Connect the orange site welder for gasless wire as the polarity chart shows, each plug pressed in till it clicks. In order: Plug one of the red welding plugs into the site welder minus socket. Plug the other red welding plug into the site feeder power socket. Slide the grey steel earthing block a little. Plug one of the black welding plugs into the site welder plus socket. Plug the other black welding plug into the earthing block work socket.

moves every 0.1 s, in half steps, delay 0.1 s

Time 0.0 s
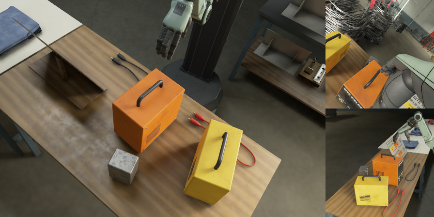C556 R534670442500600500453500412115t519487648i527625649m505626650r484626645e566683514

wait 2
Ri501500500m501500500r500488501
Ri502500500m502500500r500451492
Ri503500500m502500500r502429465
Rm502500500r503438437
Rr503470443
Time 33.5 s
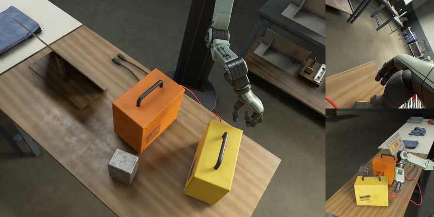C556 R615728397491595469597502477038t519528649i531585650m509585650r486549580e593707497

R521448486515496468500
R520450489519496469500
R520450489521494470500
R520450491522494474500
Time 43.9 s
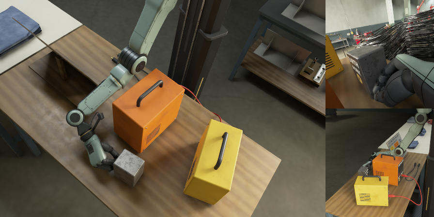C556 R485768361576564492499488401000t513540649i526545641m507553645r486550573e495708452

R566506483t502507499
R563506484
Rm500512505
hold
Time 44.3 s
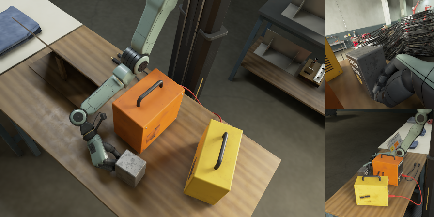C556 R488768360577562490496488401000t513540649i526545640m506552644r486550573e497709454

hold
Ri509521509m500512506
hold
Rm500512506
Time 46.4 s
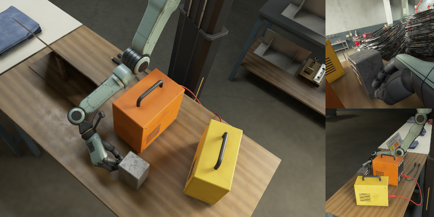C556 R485761361578563492498489401000t515547648i535565649m506566650r486550573e495708454

R466436498498498508500t505528488i495487495m500485493r500500498
R473442495496494511500t501492502i499506502m501504501r500499507
R474434494494490515500t500492504i500506503m501502502
R473422491490490517500t500491504i500505503r500499507
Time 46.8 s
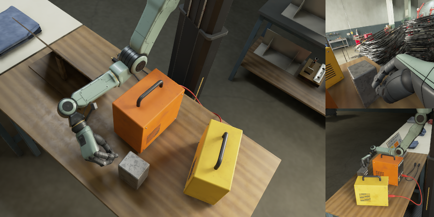C556 R478749360573568492502487401000t518553646i533562648m506564649r487549576e493708454

R477410488488490521500t500497502i500499501m501499501
R483402490484490523500t502508496i498496498m500497497r500500499
R490398497480494525500t503521492i497491496m500491495r500500496
R493400508477498523500t504529487i496487494m499487492
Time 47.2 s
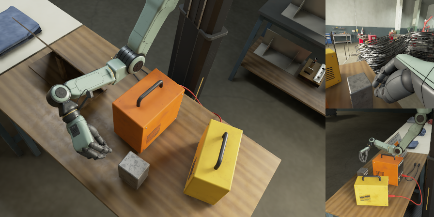C556 R472729358561578489512477403000t518551647i532562649m507564649r487548579e491706452

R496406523475500522500t503521491i497490496m500489495r500500496
R497414536473500521500t502512495i498495498m500494497r500500497
R499424541473500519500t502503499i499499500m501498500r500500497
R500432539474502517500t501495501i500502501m501502501r500500497
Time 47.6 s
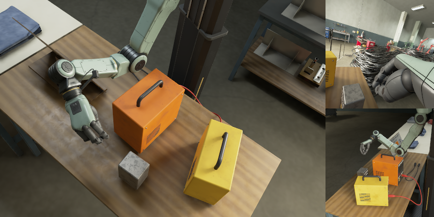C556 R471709363546585472517461409000t519555646i531562649m506562648r487549574e493708456

R499446532478502513500t501495501i500502501r500501497
R499462525486500508500r500501497
R497480512493500503500r500502499
Rt501504499i500498499m500498499r500501501
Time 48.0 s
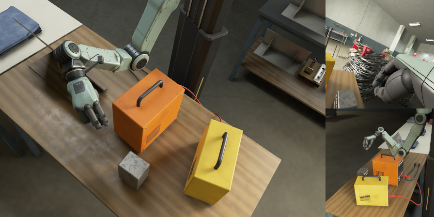C556 R470698369537584460520451415000t520550647i531564650m507564649r487549571e495711462

Rt502516494i498492497m499492496
Rt503526488i497487494m499487493r500500499
Rt503521491i497490496m499490495r500501497
Rt502511496i498494498m500495498 B498500496
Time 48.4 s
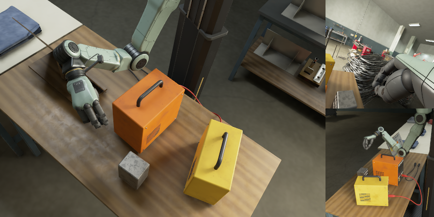C556 R470698369537584460520451415000t520555646i532562649m506561648r487550571e495711462

Rt501503499i499498499m501500500r500501497 B494500490
Rt500495502i500501501m502503502r500501497 B489500483
Rt499495501i500501500m501503501r500500499 B485500475
R503498504r500499502 B481501468
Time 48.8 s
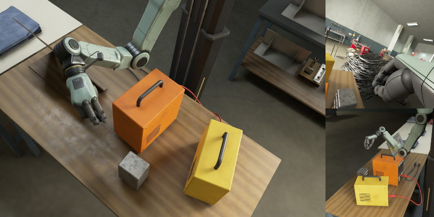C556 R468698373536584459517451415000t520553647i532564650m507562649r487552567e496711464

Rt499498500r500498504 B477501462
R499500502t500504498i499498499m500498499r500499505 B474501457
Rt502516494i498492497m500492496r500499503 B471501452
Rt503526489i497487495m499487494r500501500 B467502446
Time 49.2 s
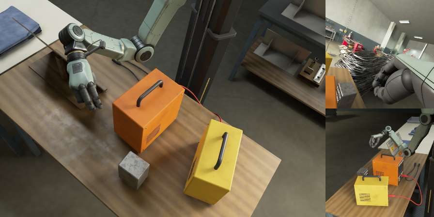C556 R463698389531584455506451413000t519551646i531563649m507563649r487550571e501711475

Rt502521491i497489496m499490495r500501497 B465502442
R501498503t501512495i498494498m500494497 B463502440
Rt500503499i498498499m501499500r500501497 B461502438
Rt499495501i500501500m501503501r500501497 B460503435
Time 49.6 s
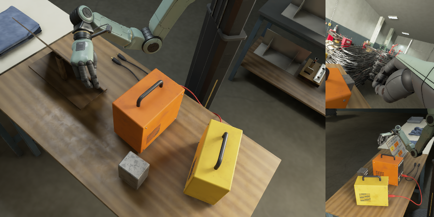C556 R458698416521584449488451414000t520555646i532563649m507561648r487551569e515711494

Rt499495501i500501500m500503501r500501498 B459503433
Rr500499501 B459503434
R500500500r500498504 B459503435
Rt500503499i499498499m500498499r500498505 B460503436
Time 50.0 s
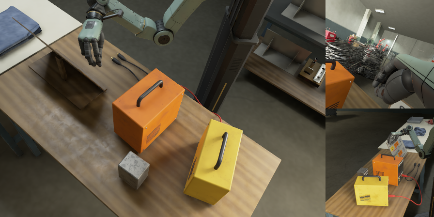C556 R459698445509584446470451418000t519551647i532564650m507564649r487551569e531711508

Rt502515494i498492497m500492496 B461502438
Rt503525489i497487495m499487493r500501500 B463502441
Rt503521491i497489496m500490495r500501497 B465502442
Rt502512496i498494498m501494498 B467502446
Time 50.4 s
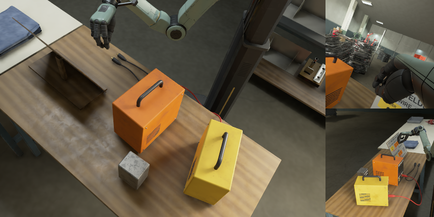C556 R465698466500584445457451424000t519556645i532561649m505560648r487551571e544711516

Rt501502499i498498499m502500500r500501497 B470502451
R499500498t499494502i500501501m501503502r500501497 B473502457
Rt499494501i500501500m500503501r500501498 B477501463
Ri500501500m500503501r500499502 B481501470
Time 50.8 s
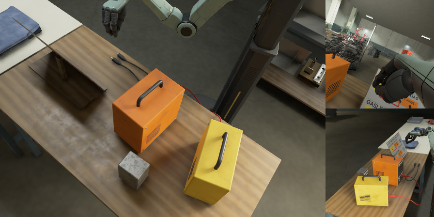C556 R472698485492584446447450431000t520554646i532564650m507562649r486552567e559711523

R499502498r500498504 B484501475
Rr500498505 B488501481
R499500498t501509497i499495498m500495498 B493501488
Rt503521492i497489496m500489495r500500501
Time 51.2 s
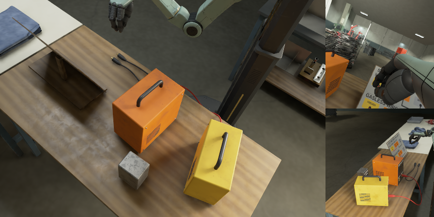C556 R478698492488584446442450435000t519551646i531564649m507564649r487550572e568711525

Rt503525489i497487495m499487493r500501498
Rt502516494i498492497m500492496r500501497
Rt501507497i499496498m501497498r500501497
Rt500497501i499500500m502502501r500501497
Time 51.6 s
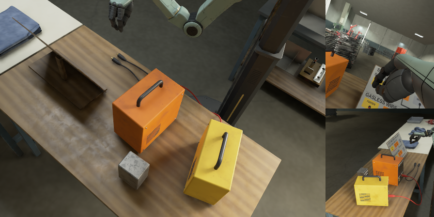C556 R477698492488584447442451435000t520557645i532562649m506560648r487551569e568711525

Rt499493502i500502501m501504502r500501497
Rr499500500
Rr500499503
Rr500499504
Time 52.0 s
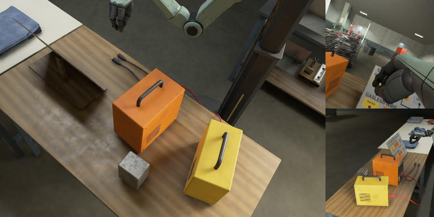C556 R477698492488584447442451435000t519552646i532565650m507564650r486551567e568711525

Rt500503499i499497499m500498499r501499504
R501502502t501509497i498494498m500495498r500499503 B500500500
R500516504506502504500t501502499i499501499m500501499r500499503
R498532510514504507500t500485502i500514501m500513501r500499505
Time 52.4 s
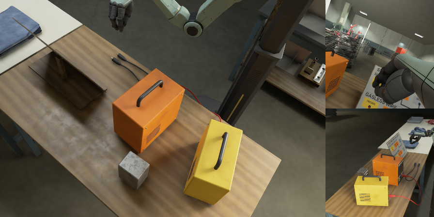C556 R477698493488584447442451435000t519553646i531562650m507563649r487550572e568711525

R500548515519504509500t500476502i502522502m501520502r500499506
R501560522524506513500t500476502i500515500m501518501r500499506
R503570525529506515500i499511500m501512500
R503574525531506515500m500505499
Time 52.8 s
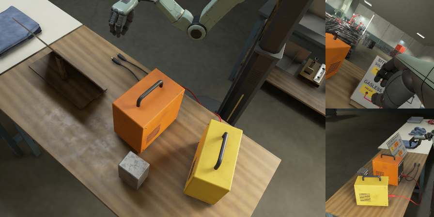C556 R477710498479590462443457430032t519530648i532581650m508582651r487548579e573714523

R501574526531508515500i499503500
R501574526531508515500t500500501m500500499
R503574527533506514500
R504574529533506514500t500501500
